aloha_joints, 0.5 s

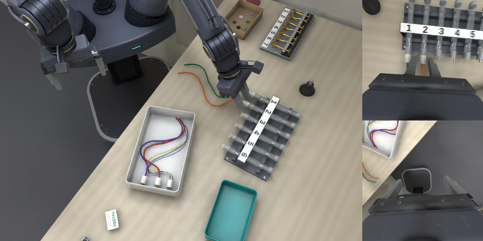R joints -14 19 12 94 -22 78 32, 427 -127 214, 0 0 -100, 0 -100 0, 110. L joints -30 47 -49 97 0 24 34, 565 300 40, 33 26 -91, 62 -79 0, 30. Torso joints 445. Camera 1018 -17 899, -47 12 -87, 35 94 -6
[-0.523, 0.814, -0.850, 1.688, -0.009, 0.421, 0.597, 0.27, -0.237, 0.327, 0.205, 1.637, -0.391, 1.355, 0.554, 1.00, 0.445]

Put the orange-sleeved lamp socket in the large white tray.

[-0.507, 0.831, -0.839, 1.682, -0.003, 0.408, 0.597, 0.27, -0.237, 0.327, 0.205, 1.638, -0.391, 1.355, 0.554, 1.00, 0.445]
